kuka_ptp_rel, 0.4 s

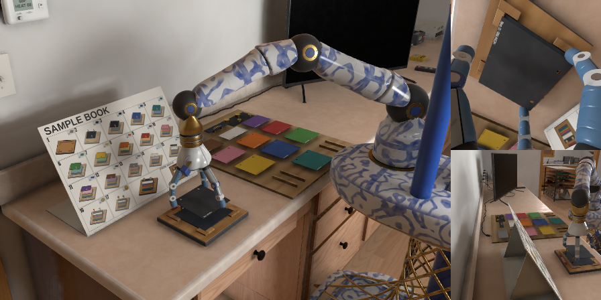R joints -43 58 18 60 -11 68 57, 409 476 831, -11 0 -99, 99 1 -11, 131, tips 0 -82 147, 61 31 149, -62 32 149. Torso joints 479. Base. Camera -312 1235 1492, 57 -69 -45, -77 -64 1

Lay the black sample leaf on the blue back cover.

PTP_REL {A1 0.06, A2 0.40, A3 -0.08, A4 -0.04, A5 -0.04, A6 -0.35, A7 -0.13}
GRIP(116.1)
